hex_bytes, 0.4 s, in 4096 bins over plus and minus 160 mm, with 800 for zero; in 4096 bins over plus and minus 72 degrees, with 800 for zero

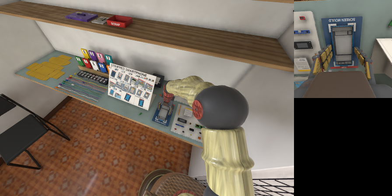R 144 764 462, 0 100 1, -92 0 38, 82. Camera 1609, 0 79 61, 100 0 0

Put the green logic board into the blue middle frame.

8255F77047F880599BACA
